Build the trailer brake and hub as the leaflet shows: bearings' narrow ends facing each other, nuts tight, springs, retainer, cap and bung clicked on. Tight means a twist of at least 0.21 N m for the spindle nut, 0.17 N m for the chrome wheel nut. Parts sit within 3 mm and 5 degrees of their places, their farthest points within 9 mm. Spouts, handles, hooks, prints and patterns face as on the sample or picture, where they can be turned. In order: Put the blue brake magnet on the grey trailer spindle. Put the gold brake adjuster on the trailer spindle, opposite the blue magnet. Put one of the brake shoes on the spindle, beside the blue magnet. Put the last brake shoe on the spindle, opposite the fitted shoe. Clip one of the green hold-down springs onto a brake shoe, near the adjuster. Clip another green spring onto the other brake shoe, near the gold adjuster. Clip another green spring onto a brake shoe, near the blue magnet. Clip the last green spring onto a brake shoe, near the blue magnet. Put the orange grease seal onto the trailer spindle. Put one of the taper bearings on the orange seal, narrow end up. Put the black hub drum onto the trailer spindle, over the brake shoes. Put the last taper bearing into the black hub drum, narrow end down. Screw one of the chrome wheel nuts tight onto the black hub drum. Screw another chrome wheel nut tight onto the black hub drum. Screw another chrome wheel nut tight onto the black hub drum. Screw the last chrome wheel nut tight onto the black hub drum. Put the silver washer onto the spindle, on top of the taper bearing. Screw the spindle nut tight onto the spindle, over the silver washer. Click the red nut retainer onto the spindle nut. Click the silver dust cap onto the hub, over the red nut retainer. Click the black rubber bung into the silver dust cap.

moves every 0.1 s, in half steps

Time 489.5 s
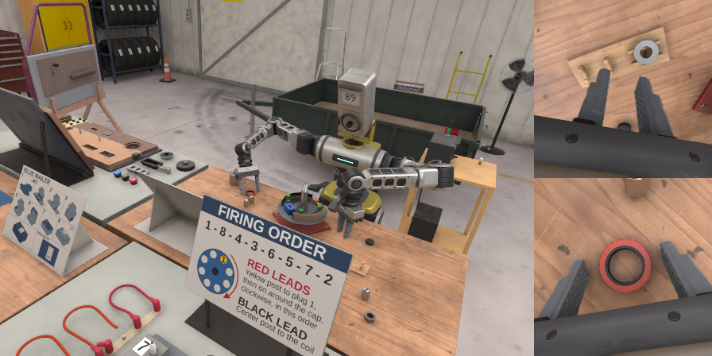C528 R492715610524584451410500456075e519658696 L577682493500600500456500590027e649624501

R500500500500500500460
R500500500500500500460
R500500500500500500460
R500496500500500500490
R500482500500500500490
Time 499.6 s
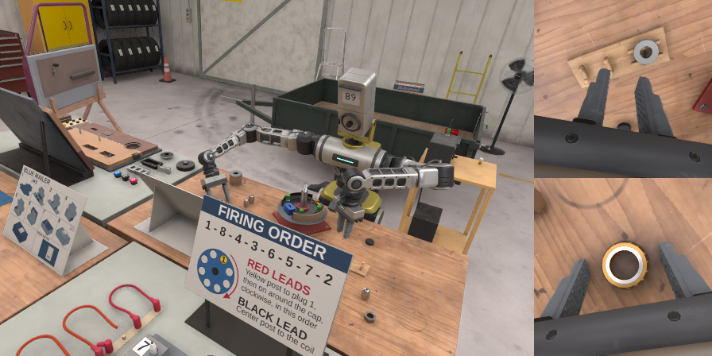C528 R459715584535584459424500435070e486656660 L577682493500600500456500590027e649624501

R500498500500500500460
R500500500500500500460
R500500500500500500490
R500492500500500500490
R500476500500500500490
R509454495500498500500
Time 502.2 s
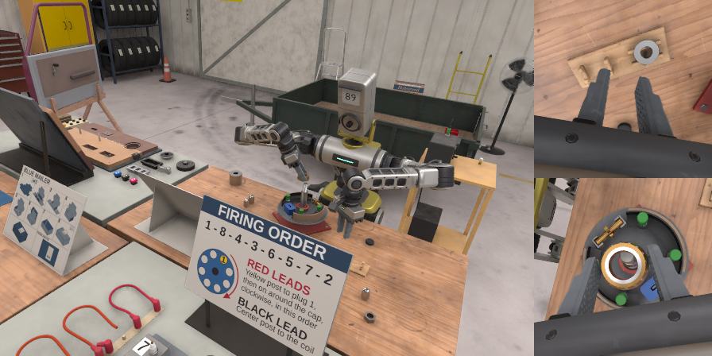C528 R549663559554584496491500400049e482644617 L577682493500600500456500590027e649624501

R513512496
R502508500500500500500
hold
hold
hold
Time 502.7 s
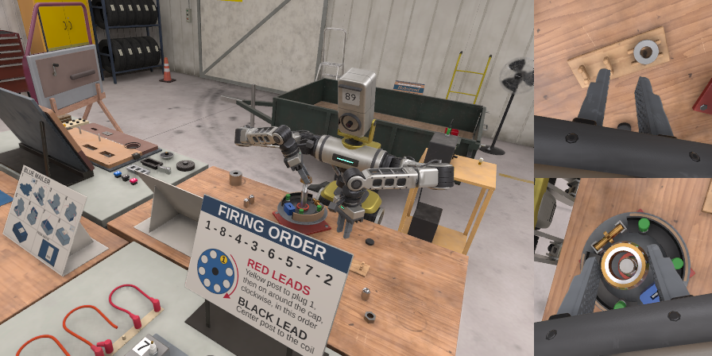C528 R551665559554584496493500400049e482645616 L577682493500600500456500590027e649624501

R498508498
R498516498
R498516500
R500516500
R500526500
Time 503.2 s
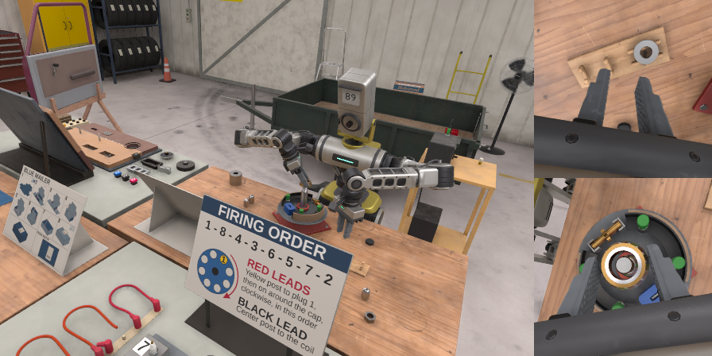C528 R550669558554584496493500400049e481646616 L577682493500600500456500590027e649624501

R500534500
R500534502
R500528500
R500524500
R500524500
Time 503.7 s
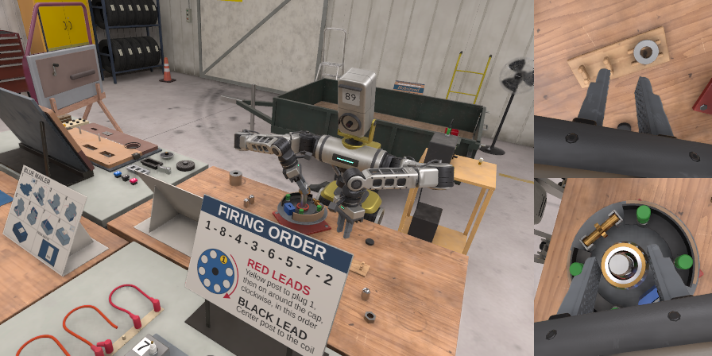C528 R550678558554584496493500400049e481651618 L577682493500600500456500590027e649624501

R500534500
R500544500
R500550500
R500548500
R500540500e499510508
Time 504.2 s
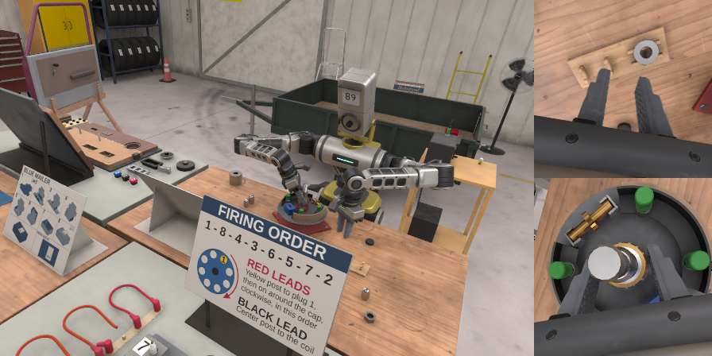C528 R551690558554584496493500400049e481656619 L577682493500600500456500590027e649624501

R500532500
R500524500
R498516500
R498506500
hold
hold
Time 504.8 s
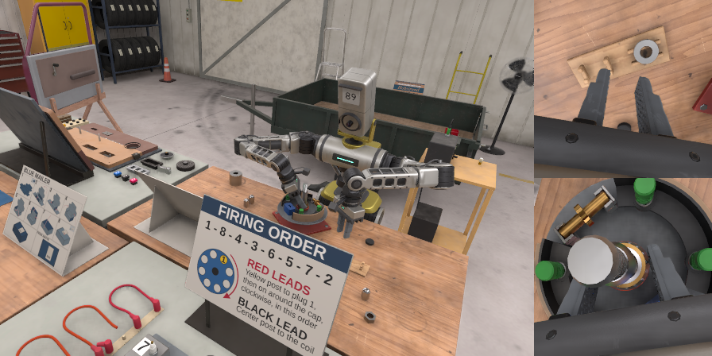C528 R551694558555584496493500400049e481657620 L577682493500600500456500590027e649624501

R500508500500500500510
R500508500500500500509
hold
R500500500
hold
hold
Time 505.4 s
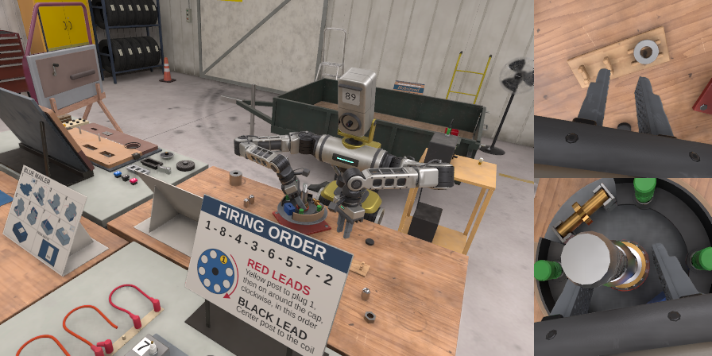C528 R550696558555584496493500400058e481658620 L577682493500600500456500590027e649624501

R500482500
R500464500
R500450500
R498438498500502500500
R493418495499512504500
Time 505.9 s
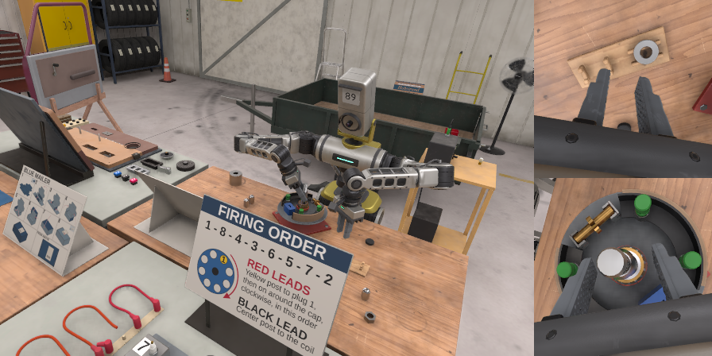C528 R550683558554584494491499400058e481654619 L577682493500600500456500590027e649624501

R484406489501524508500
R471414481504544513500e503442505
R458430474507562516500e507440507
R450456473509570518500
R450478475511574518500
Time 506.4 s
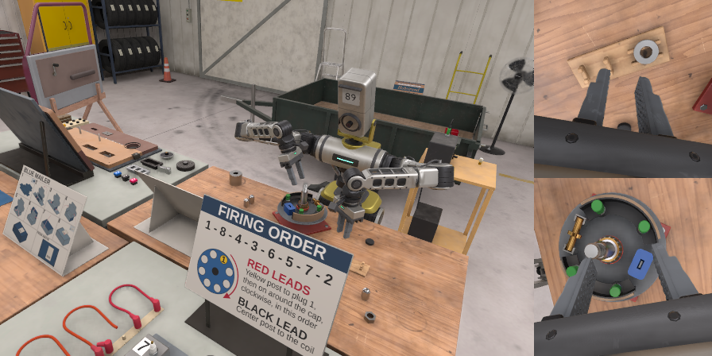C528 R540664552533591477443500418058e482640620 L577682493500600500456500590027e649624501

R448496474515574517500
R447506476518574515475
R449510477518574513500
R453510479519574509500e512472478
R457510478521574506500e515470472
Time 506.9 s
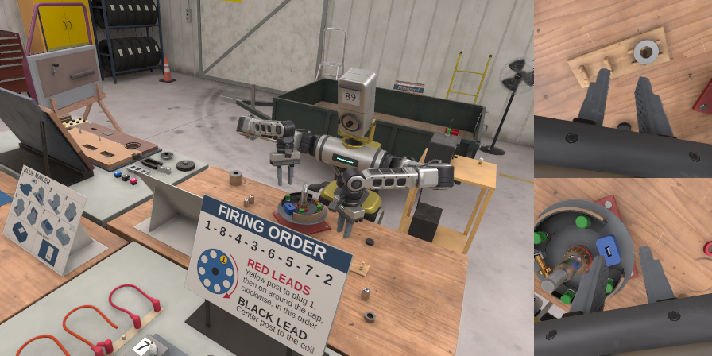C528 R526666546505598480403500475033e485632616 L577682493500600500456500590027e649624501

R459512477522574504500
R464512475522574502500
R466510476521574498500
R470510472521574494500
R475510469520574491500 L498500500500500500540
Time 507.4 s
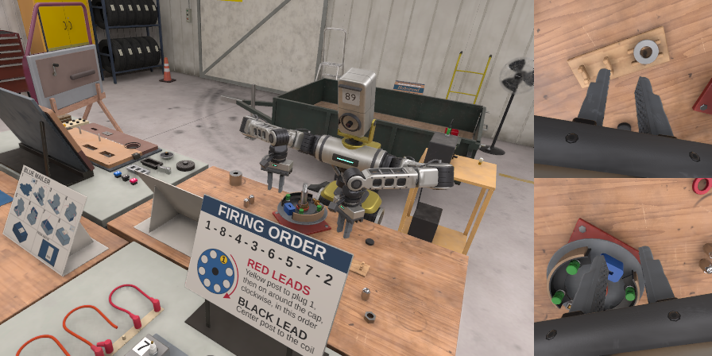C528 R517669539501600501411500545033e489628605 L577682493500600500456500590027e649624501

R480510466518572489500 L485498491500498502540
R482510464517572487500 L469496482497496506540
R485510461515574484500 L447496468496494509531
R487508457511574484500 L427496456494490511500
R488510453509574481500 L413494450492488513500
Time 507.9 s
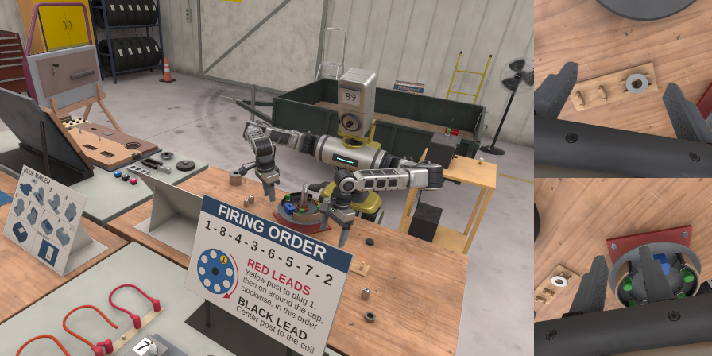C528 R512671528520598509461500592033e493630594 L563681485493600496450500587089e640625501

R490512452506572479500 L408492447492488513500
R491514450502572478500 L408496445491488515500
R489518449500574478500e496516497 L408500445491488515500
R489530447498572479500 L410510447490490512500
R489542449495568481500 L419522453490490510500
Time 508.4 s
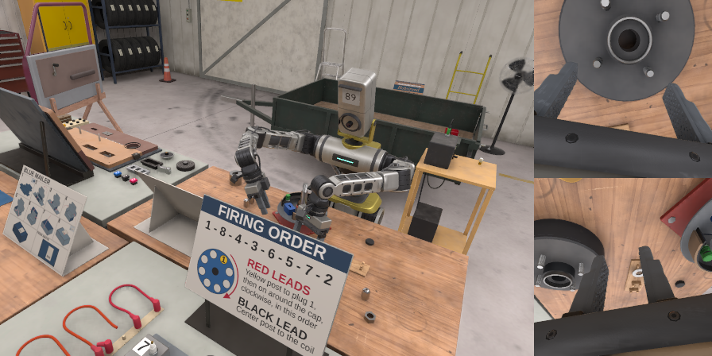C528 R509677513540591488529500596033e494635591 L539682471483598488441500581089e617631505

R490548464494550487500 L445532466492494509500
R494546479495530493500 L471534481495496505500
R500532490496514497500 L489524492497498504500
R498518498 L496514497
L500506498
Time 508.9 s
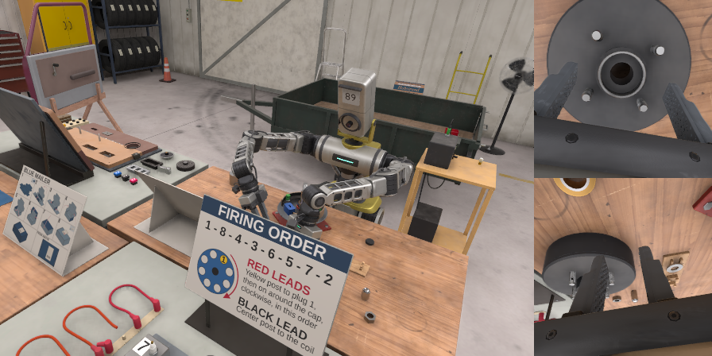C528 R508686509541588477548500588033e491641594 L533688467479597484439500579089e608637508

R500502500 L500502500
hold
hold
L500514502
L499532504
L500546502
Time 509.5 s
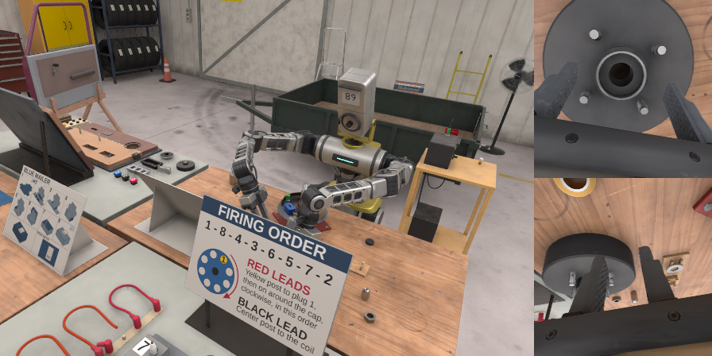C528 R508686509541588477548500588033e491641594 L533692468479597484439500580089e609639508

L500550500
L500544500
L500532500
L500516500
hold
